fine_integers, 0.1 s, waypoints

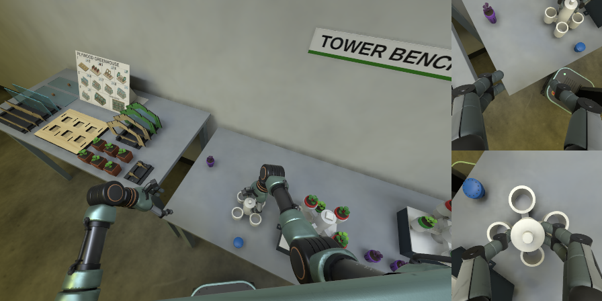R 470 -148 791, -6 25 -97, 97 23 0, 41, tips 0 -29 145, 12 30 146, -12 29 147. L 451 200 928, 25 -43 -87, -87 -50 0, 76, tips 0 47 145, 12 -45 147, -12 -46 147. Base. Head -5 52. Camera 129 -6 1634, 61 -5 -79, -9 -100 0
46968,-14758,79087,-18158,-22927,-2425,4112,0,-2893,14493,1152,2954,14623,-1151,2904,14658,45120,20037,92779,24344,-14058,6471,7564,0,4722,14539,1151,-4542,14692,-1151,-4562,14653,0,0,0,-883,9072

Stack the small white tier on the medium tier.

46662,-14726,83490,-18218,-22869,-2449,2747,0,-212,13499,1152,830,14038,-1151,775,14032,45094,19971,92799,24258,-14186,6450,7574,0,4746,14538,1152,-4578,14692,-1151,-4548,14644,-15,5,4,-884,9077
